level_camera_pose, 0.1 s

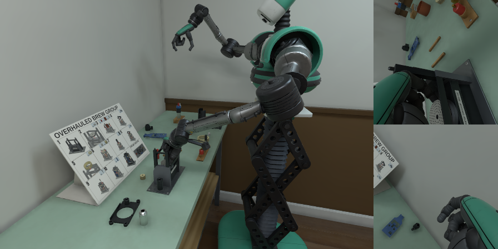R -21 45 1309, 1 100 -1, -100 1 -6, 41, tips 15 8 117, 15 85 118, 6 43 74, -10 40 66, -21 39 59. L -84 469 830, -44 90 3, -3 1 -100, 30, tips 15 -15 124, 16 -76 126, 7 -45 63, -10 -42 56, -22 -42 51. Base. Camera 551, -1 35 94, 100 2 0
R495511577501600499400501494041t500500500i500500500m500500500r500500500l500500500 L479617458456590503497501400030t500500500i500500500m500500500r500500500l500500500 B500500500

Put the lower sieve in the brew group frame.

R495511577501600500400501494041t499501499l500501499 L479618458456590503497501400015t501489498i501510499l501501500
